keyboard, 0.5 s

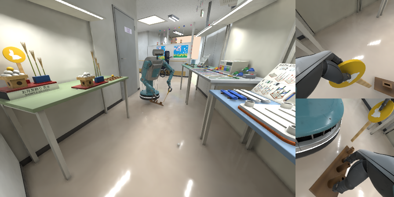R 109 830 2055, -33 94 -10, 86 34 38, 78, tips 14 3 125, 21 96 127, 4 95 126. L 452 717 2234, -45 86 -22, -86 -36 37, 4, tips 15 -38 125, 21 -56 125, 4 -57 125. Base. Camera 1036, -1 37 93, 100 1 0

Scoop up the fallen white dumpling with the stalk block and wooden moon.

R> a33 r18 w1 k1 e9 j4 x14 L> f15 w5 i5 q14 j6 x4
